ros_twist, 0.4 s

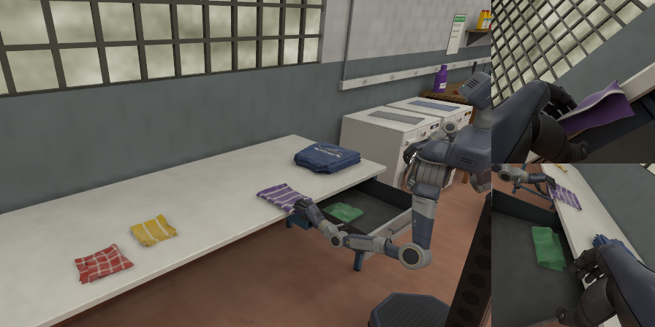R 362 -288 922, 11 17 -98, 56 80 21, 52, tips 15 14 124, 22 80 126, 4 80 125, -13 81 122, -27 83 109. L 549 351 784, 92 0 -39, -39 -1 -92, 50, tips 15 -16 124, 21 -80 125, 4 -81 125, -13 -79 122, -27 -79 110. Base. Camera -355 1397 1611, 72 -57 -40, -62 -79 0

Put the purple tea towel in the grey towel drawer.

right_twist: {linear: {x: 0.000, y: 0.000, z: 0.000}, angular: {x: 0.00, y: 0.00, z: 0.00}}
right_gripper: {position: 0.052}
right_thumb: {thumb_x: 0.000, thumb_y: 0.000, thumb_z: 0.000}
right_index: {index_x: 0.000, index_y: 0.000, index_z: 0.000}
right_middle: {middle_x: 0.000, middle_y: 0.000, middle_z: 0.000}
right_ring: {ring_x: 0.000, ring_y: 0.000, ring_z: 0.000}
right_little: {little_x: 0.000, little_y: 0.000, little_z: 0.000}
left_twist: {linear: {x: -0.001, y: 0.001, z: 0.010}, angular: {x: 0.00, y: -0.07, z: 0.00}}
left_gripper: {position: 0.037}
left_thumb: {thumb_x: 0.000, thumb_y: -0.012, thumb_z: 0.000}
left_index: {index_x: 0.000, index_y: 0.013, index_z: 0.000}
left_middle: {middle_x: 0.000, middle_y: 0.015, middle_z: 0.000}
left_ring: {ring_x: 0.000, ring_y: 0.014, ring_z: -0.001}
left_little: {little_x: 0.000, little_y: 0.011, little_z: 0.000}
cmd_vel: {linear: {x: 0.000, y: 0.000}, angular: {z: 0.000}}
